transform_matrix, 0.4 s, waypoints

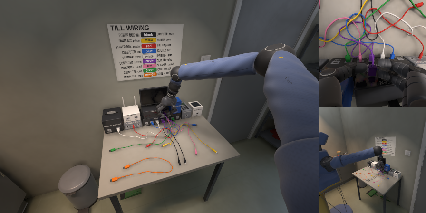R 907 -305 911, 18 17 -97, 2 98 18, 25, tips 0 -25 158, 15 22 160, -15 23 160. Base. Head -17 32. Camera 144 -33 1499, 81 -24 -54, -29 -96 0
matrix: -0.984 0.018 0.179 0.907 0.049 0.983 0.174 -0.305 -0.173 0.180 -0.968 0.911; gripper: 0.025; thumb: 0.000 -0.025 0.158; index: 0.015 0.022 0.160; middle: -0.015 0.023 0.160
base: 0.000 0.000 0.000
head: -0.296 0.561

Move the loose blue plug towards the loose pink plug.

matrix: -0.975 0.109 0.193 0.876 0.139 0.979 0.150 -0.318 -0.172 0.173 -0.970 0.934; gripper: 0.022; thumb: 0.000 -0.022 0.159; index: 0.015 0.021 0.160; middle: -0.015 0.021 0.160
